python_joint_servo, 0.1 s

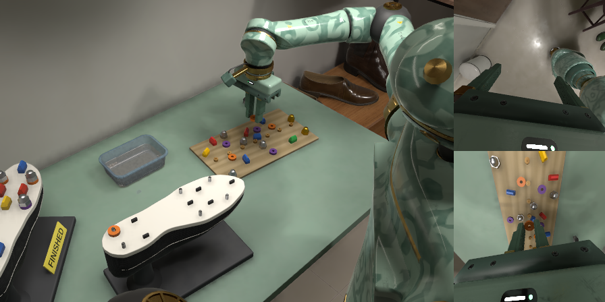R joints 113 87 -107 112 -123 102 -67, 410 -456 103, 1 0 -100, 87 -49 1, 20. L joints 126 13 70 109 23 116 14, 202 579 301, 0 0 -100, 0 -100 0, 110. Torso joints 258. Base. Camera 273 466 787, 16 -74 -66, -97 -23 2
right.servo_j([1.972, 1.512, -1.868, 1.953, -2.152, 1.780, -1.173])
right.gripper.move(0.020)
left.servo_j([2.205, 0.220, 1.214, 1.905, 0.407, 2.025, 0.243])
left.gripper.move(0.110)
torso.move(0.258)
base.move(0.000, 0.000, 0.000)

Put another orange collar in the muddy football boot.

right.servo_j([2.036, 1.399, -1.888, 2.012, -2.117, 1.813, -1.023])
right.gripper.move(0.000)
left.servo_j([2.202, 0.221, 1.216, 1.906, 0.409, 2.025, 0.243])
torso.move(0.259)
